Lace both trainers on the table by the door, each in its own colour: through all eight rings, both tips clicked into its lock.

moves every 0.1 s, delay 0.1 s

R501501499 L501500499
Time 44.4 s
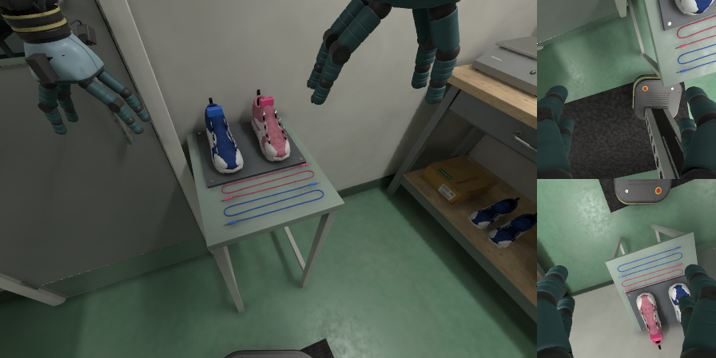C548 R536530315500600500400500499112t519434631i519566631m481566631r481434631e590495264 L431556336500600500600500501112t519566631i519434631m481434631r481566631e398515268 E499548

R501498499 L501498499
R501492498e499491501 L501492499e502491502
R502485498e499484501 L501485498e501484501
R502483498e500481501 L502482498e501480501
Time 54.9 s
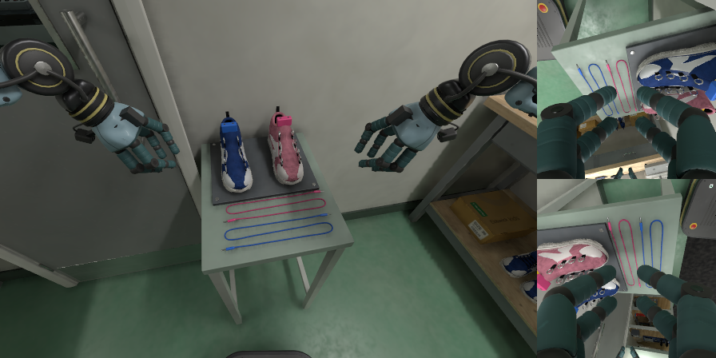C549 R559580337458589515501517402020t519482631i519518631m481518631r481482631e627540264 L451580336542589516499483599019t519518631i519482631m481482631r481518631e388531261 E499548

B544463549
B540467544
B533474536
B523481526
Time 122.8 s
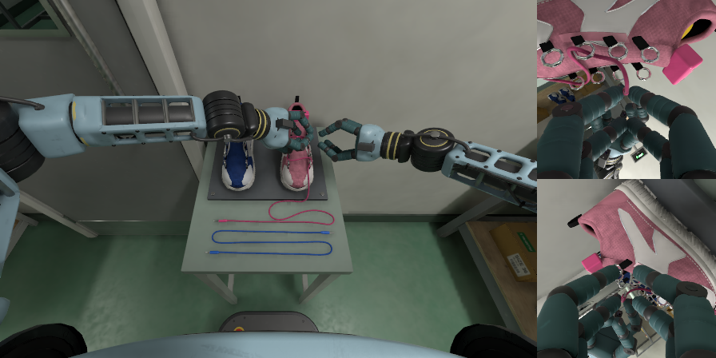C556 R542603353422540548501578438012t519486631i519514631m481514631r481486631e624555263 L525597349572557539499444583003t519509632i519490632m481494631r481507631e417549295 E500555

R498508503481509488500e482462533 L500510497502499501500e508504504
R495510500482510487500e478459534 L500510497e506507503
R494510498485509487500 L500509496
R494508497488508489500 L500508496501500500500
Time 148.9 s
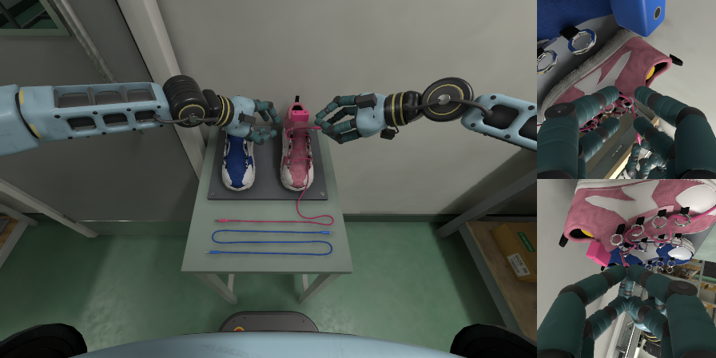C556 R538587350424553538472527408000t519493632i519508632m481507631r481494631e624547264 L506595357568561540527428564014t519515631i519485631m481485631r481515631e407544289 E500555

R497501501494497521500 L512492489508513497500
R496501501495496522500 L512492489508513497500
R495501501496496522500 L512492490508513497500
R495502501496496522500 L512492490508513497500
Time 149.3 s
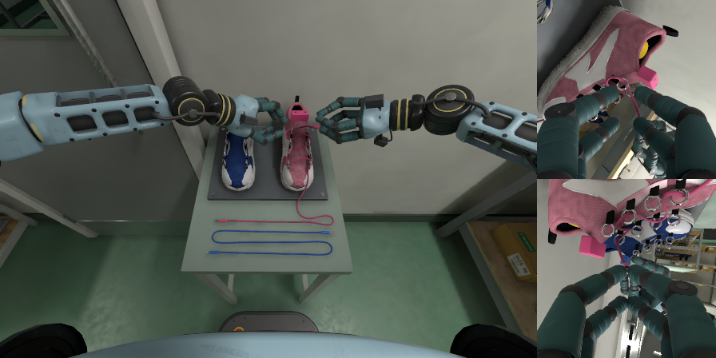C556 R537587350412535531471512405000t519493632i519508632m481507631r481494631e624555265 L510592354576556534534422552014t519515631i519485631m481485631r481515631e406548289 E500555

R495502501496497522500i500492496 L512493490508513497500
R495503502496497522500 L512492490508513497500
R495503502496496522500 L511492490507513497500
R495503501496496522500 L511492490507513497500
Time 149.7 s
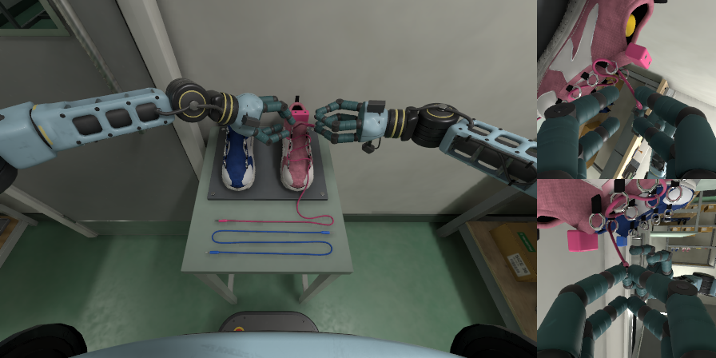C556 R535587351405515527473502404000t519493632i519508632m481507631r481494631e621562266 L514590352582551528538417541014t519515631i519485631m481485631r481515631e407552289 E500555

R494502501496496522500e478525518 L512492490508513497500
R495502501496497519500 L511493491507512497500
R496502500497498516500 L509494492506510498500
R497501499498499511500 L507497494504507499500
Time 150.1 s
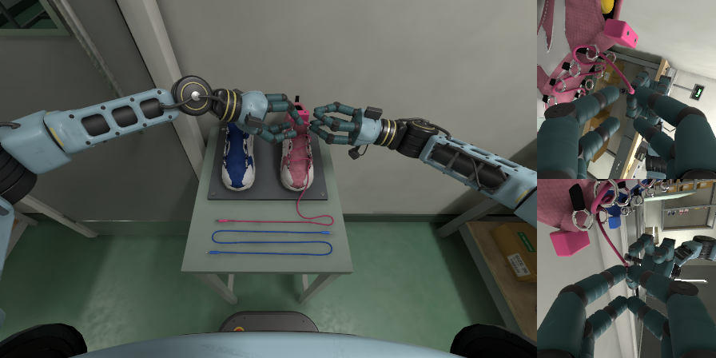C556 R533587352403489521480489403000t519493632i519508632m481507631r481494631e616571270 L519586349587545518540412526014t519515631i519485631m481485631r481515631e409558290 E500555

L507501497
R499500498 L507503500
L507504500
L506504500
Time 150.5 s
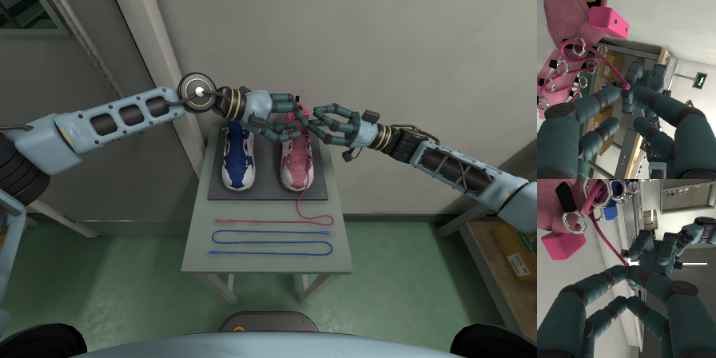C556 R533587352404482521481487403000t519493632i519508632m481507631r481494631e615573271 L521586348588544515541411521014t519515631i519485631m481485631r481515631e412560291 E500555

L505503500
L503502499
hold
hold
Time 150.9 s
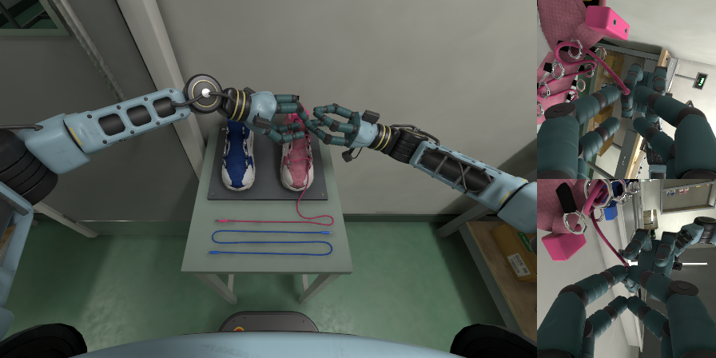C556 R533587352404482521481487403000t519493632i519508632m481507631r481494631e615573271 L523587349588544515541411522014t519515631i519485631m481485631r481515631e413560292 E500555

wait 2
L500500498500499499500t500496500i500504500m500503500r500496500
L500500499500499498500t500494500i500505500m500505500r500495500
Li500506500r500495500
Lt500494500i500506500m500505500r500495500
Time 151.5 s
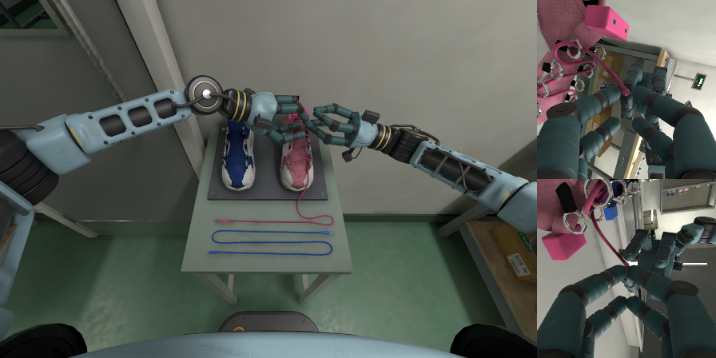C556 R533587352404482521481487403000t519493632i519508632m481507631r481494631e615573271 L523587349589543515540411522007t519511631i519488631m481488631r481512631e413561291 E500555

Lt500496500i500503500m500505500r500495500
Lt500500499i500500499m500505500r500495500
Lt500500499m500505500r500495500
Lm500505500r500495500
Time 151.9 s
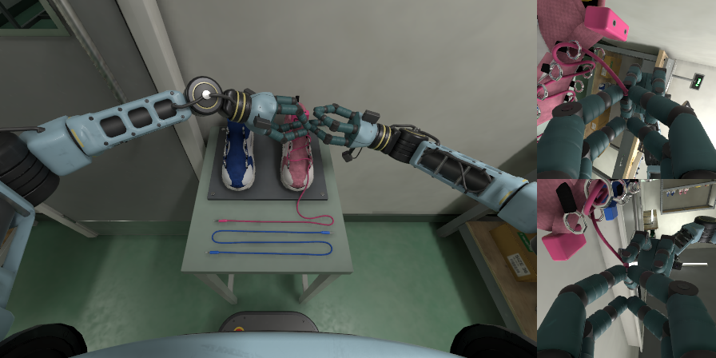C556 R533587352404482521481487403000t519493632i519508632m481507631r481494631e615573271 L523587349589543515539411522005t519510632i519489632m481493631r481507631e413561291 E500555

Lm500506500r500494500
Lm500507499r500493499
Lt500496498i500506498m500507496r500493496
Lt500493497i500510496m500511493r500488493
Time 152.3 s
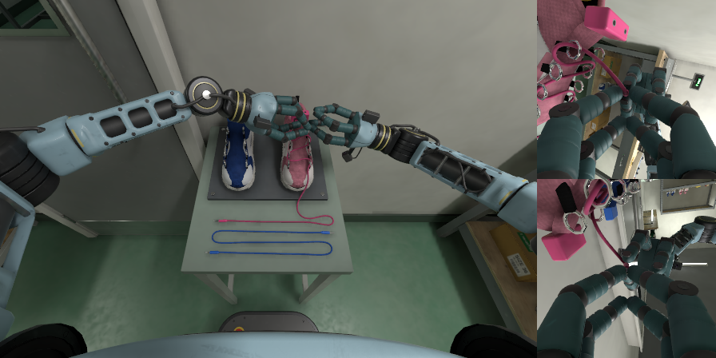C556 R533587352404482521481487403000t519493632i519508632m481507631r481494631e615573271 L523587349589543515539411522005t519510631i519488631m481494633r481506633e413561291 E500555

Li500511496m500512493
Lt500493498r500488494
hold
hold
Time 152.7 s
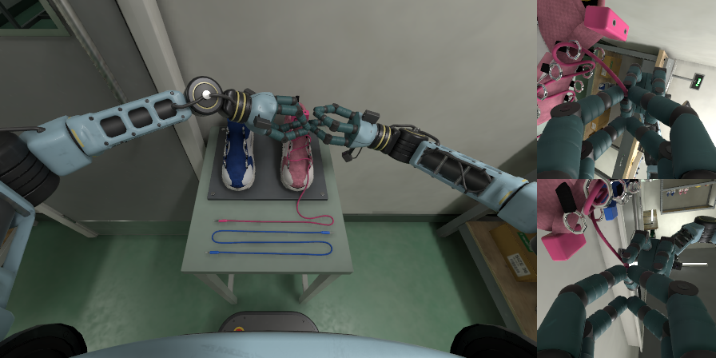C556 R533587352404482521481487403000t519493632i519508632m481507631r481494631e615573271 L523587349589543515539411522002t519508631i519490631m481494632r481505632e413561291 E500555

hold
Rt500503499i500494498m500497499r500503499
Rt500501500i500498500m500499500r500501500
Rt500499500i500501500m500501500r500499500
Rt500497500i500503500m500503500r500497500
Rt500495500i500505500m500505500r500495500
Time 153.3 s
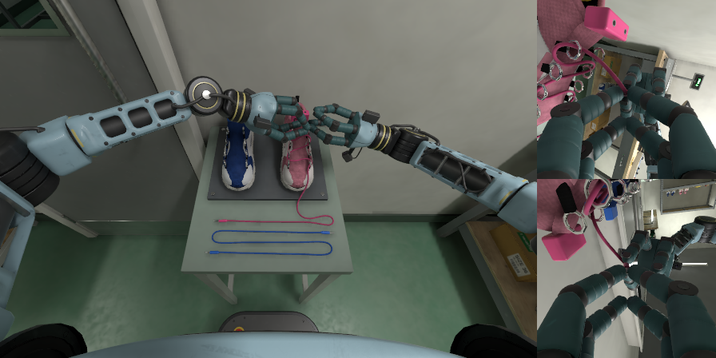C556 R533587352404482521481487403001t519492632i519510632m481508631r481493631e615573271 L523587349589543515539411522002t519508631i519490631m481494632r481505632e413561291 E500555

Rt500493499i500506499m500505500r500493500
Rt500495499i500504499
Rt500498499i500501499
hold
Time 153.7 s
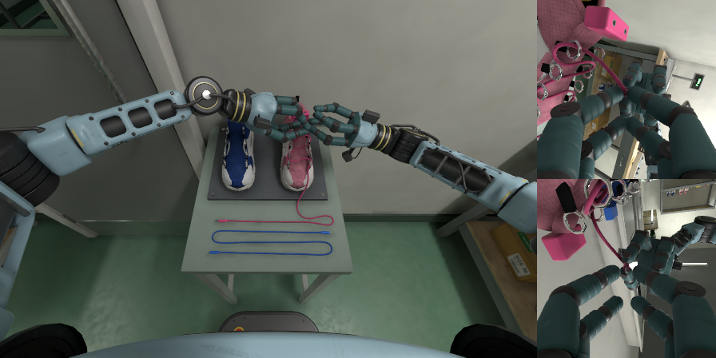C556 R533587352404482521481487403013t519485631i519515631m481513631r481487631e615573271 L523587349589543515539411522002t519508631i519490631m481494632r481505632e413561291 E500555

Rm500501500
hold
R502501497
R506502496
R511503496502500498500 L499500499502501504500
R514503495504500496500 L499499501504503508500
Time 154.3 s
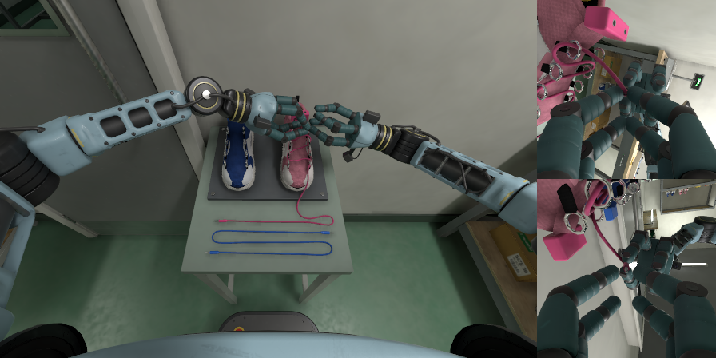C556 R534587352404482521481487403012t519486631i519514631m481514631r481486631e615573270 L523587349589543515539411522002t519508631i519490631m481494632r481505632e413561291 E500555

R513500497508501491500 L499498503507505513500
R511496498512501486500 L498497505508506516500
R507493499514502483500 L498497505509506518500
R505492500515502482500 L497496505510506519500
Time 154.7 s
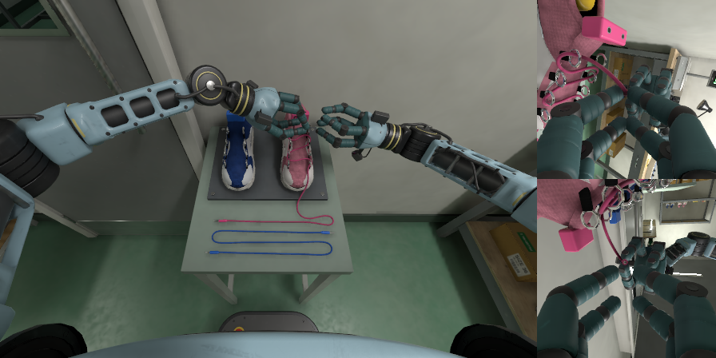C556 R538588352403489520480497402012t519486631i519514631m481514631r481486631e617570268 L523587350584553514551415514002t519508631i519490631m481494632r481505632e415556293 E500555

R503491500515502482500 L497497505510507519500
R502490501515501482500 L497496505510507519500
R502490501515502482500 L498496505510507519500
R502490501516502482500 L498496505510506519500e529480509
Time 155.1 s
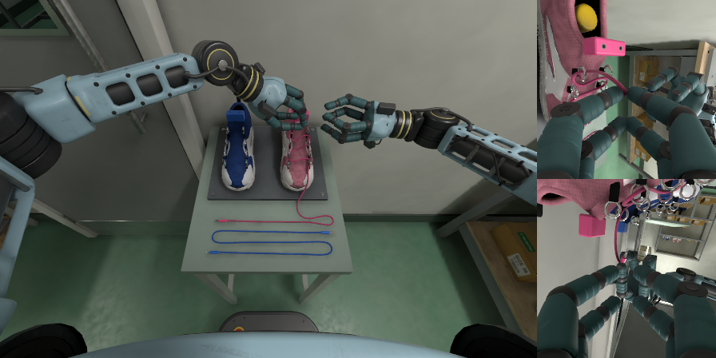C556 R540585352403509522480521404012t519486631i519514631m481514631r481486631e621563267 L522586353569570515571430498002t519508631i519490631m481494632r481505632e422546297 E500555

R502490500516502482500 L497497506510506519500e530481508
R502490500515502482500 L498497505510506519500
R502491500515502482500 L498497505509507519500
R501491500515502482500 L498497505509507519500
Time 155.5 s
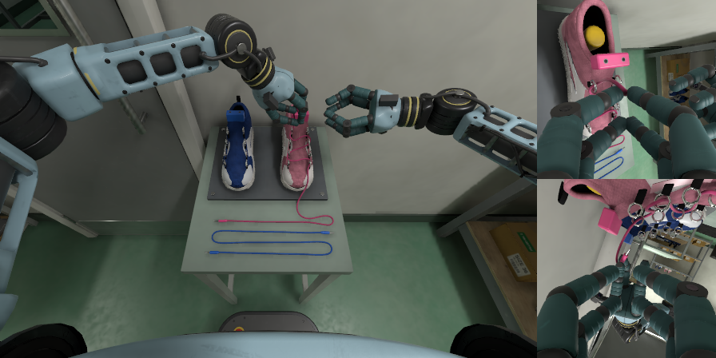C556 R541582353407525528485543411012t519486631i519514631m481514631r481486631e623557265 L521585356553583519585449485002t519508631i519490631m481494632r481505632e430538298 E500555

R501491500515501481500 L497497505510507519500
R501491500515501482500 L497497504510506519500
R501492500513501484500 L498498505510506519500
R501493499511501487500 L499499506510507519500
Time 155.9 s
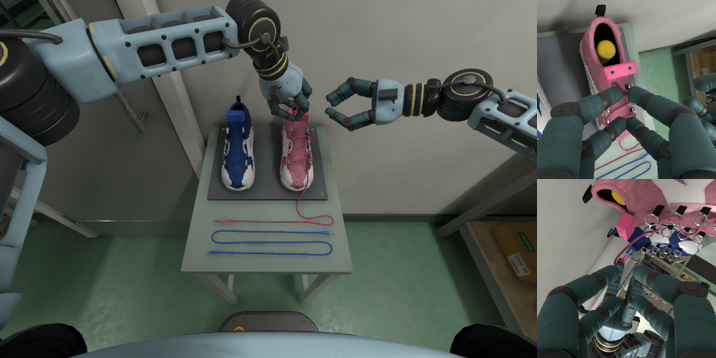C556 R542579354415539535495561421012t519486631i519514631m481514631r481486631e624552263 L520585359535590525592472473002t519508631i519490631m481494632r481505632e438533299 E500555

R500496499507501492500 L500501507509506517500
L501503508508505515500
L501503507506504511500
L501503505504503507500
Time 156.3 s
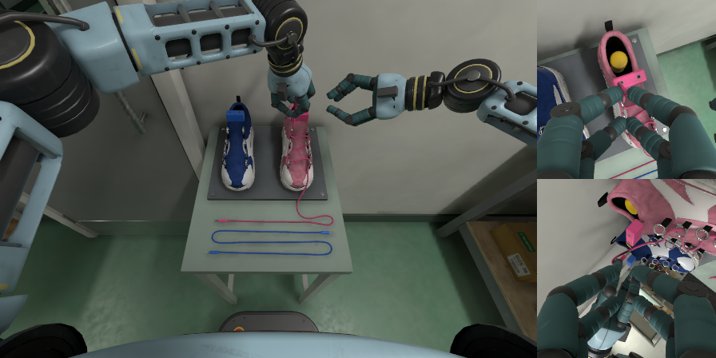C556 R542578355419544540500567426012t519486631i519514631m481514631r481486631e625551263 L520585362518593532593494464002t519508631i519490631m481494632r481505632e447530299 E500555

L500502502
hold
L498501498501500501500
hold
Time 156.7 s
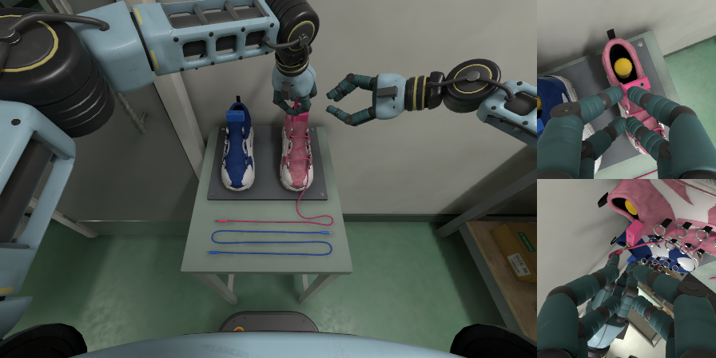C556 R542578355419544540500567426012t519486631i519514631m481514631r481486631e625551263 L521586364515593534593499462002t519508631i519490631m481494632r481505632e449530299 E500555

hold
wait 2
R498500498
L497501498
hold
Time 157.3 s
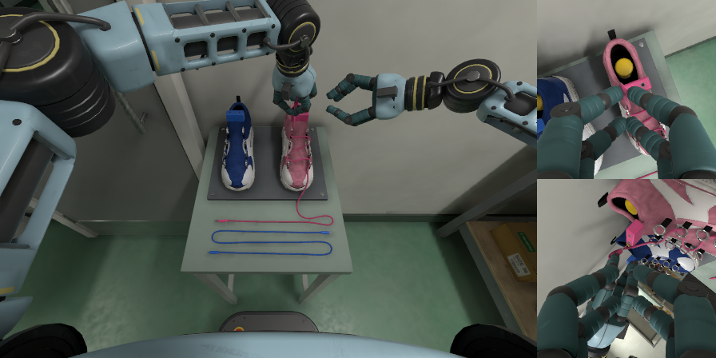C556 R542578355419544540500567426012t519486631i519514631m481514631r481486631e625551263 L521586364514593535593500462002t519508631i519490631m481494632r481505632e449530299 E500555

hold
hold
L499502497501500499500t500493497i500511495m500513494r500487494
L499503496502500498500i500512495
L499504496502500498500
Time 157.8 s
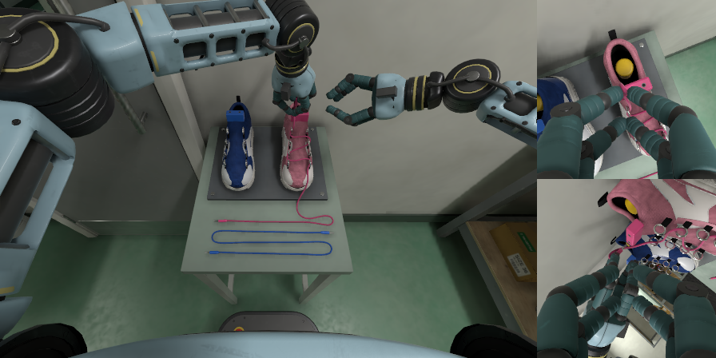C556 R542578355419544540500567426012t519486631i519514631m481514631r481486631e624551263 L521586364515592536593500462002t519508631i519490631m481494632r481505632e448530299 E500555

L498505497
hold
L498504498
hold
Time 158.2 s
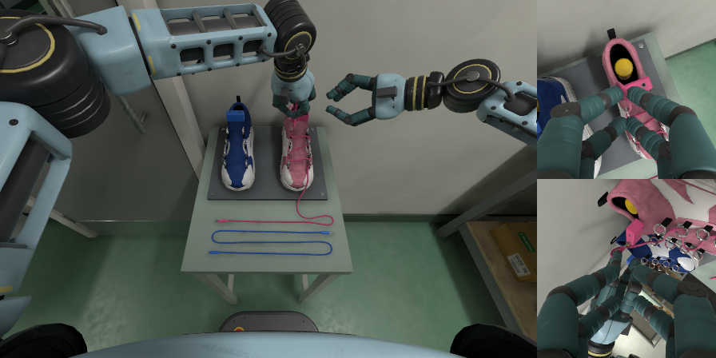C556 R542578355419544540500567426012t519486631i519514631m481514631r481486631e625551263 L521587364516592536593499462002t519508631i519490631m481494632r481505632e447531299 E500555

L499502497
hold
hold
hold
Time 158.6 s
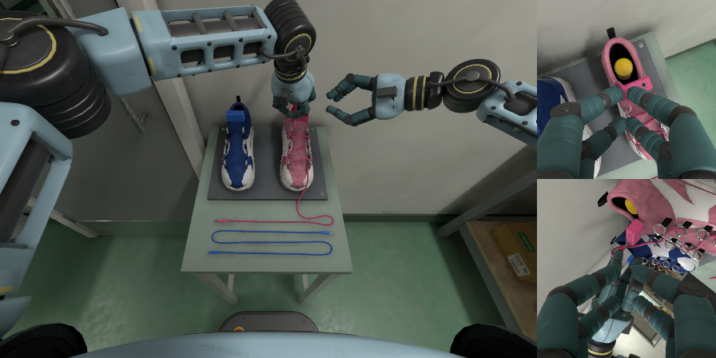C556 R542578355419544540500567426012t519486631i519514631m481514631r481486631e625551263 L521588364516592537593499462002t519508631i519490631m481494632r481505632e447531299 E500555

L498502497t500490495i500517492m500518490r500482490
L498504497t500489495i500518492m500519490r500481490
L498505498i500518491r500480489
L499506498
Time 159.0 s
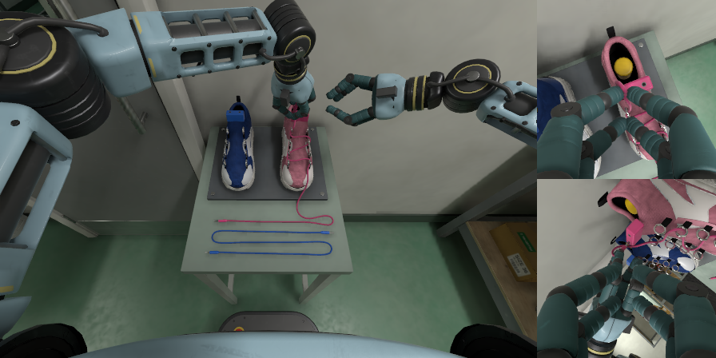C556 R542578355419544540500567426012t519486631i519514631m481514631r481486631e625551263 L521589364516592537593499462001t519507631i519490631m481494631r481505632e447531299 E500555

L499506498
L499507498
hold
hold
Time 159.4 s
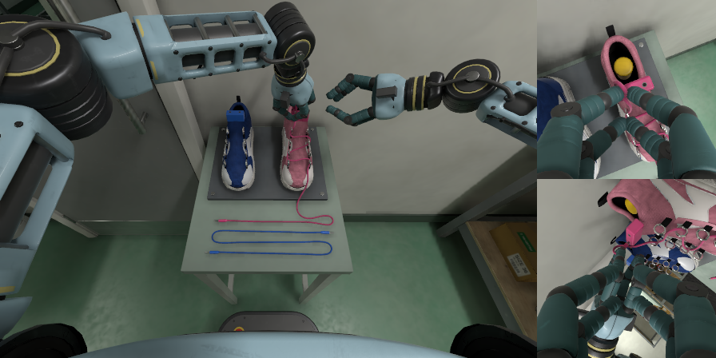C556 R542578355419544540500567426012t519486631i519514631m481514631r481486631e625551263 L521590364516592537593499462001t519507631i519490631m481494631r481505632e447532299 E500555

hold
L498505498
L498507498
L498508498
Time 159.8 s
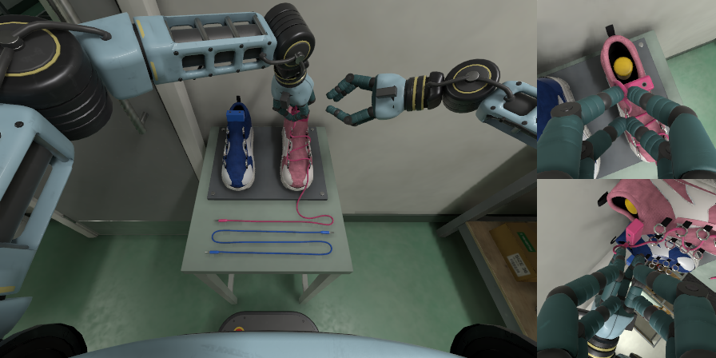C556 R542578355419544540500567426012t519486631i519514631m481514631r481486631e625551263 L521590364516591537593499462001t519507631i519490631m481494631r481505632e447532299 E500555

L498509498t500489495m500519490
hold
L498508498
hold
